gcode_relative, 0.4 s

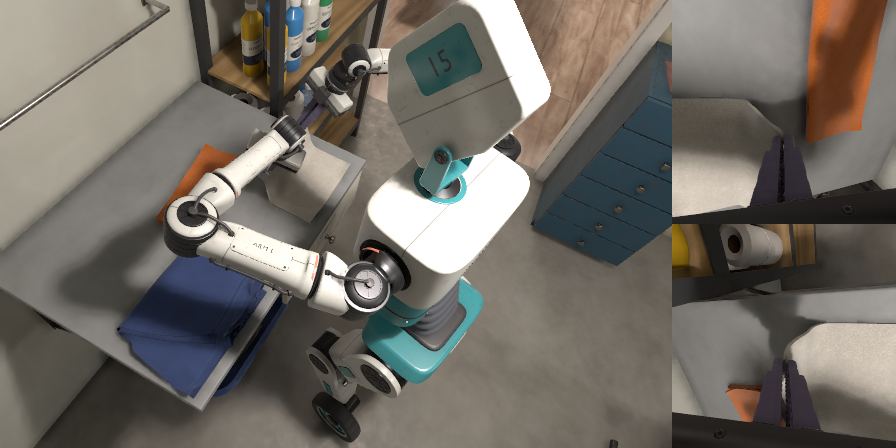R 538 -126 272, 34 32 -88, -94 4 -34, 6. L 491 59 271, 42 -13 -90, 81 49 31, 3. Base. Camera -84 582 1201, 29 -47 -83, -74 -67 12

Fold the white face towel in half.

T1 G91 G1 X-29.8 Y-8.5 Z6.7 A-2.2 B-3.5 C8.1 S7.1
T2 G91 G1 X-31.2 Y-8.0 Z6.4 A3.7 B-2.1 C-8.0 S0.2
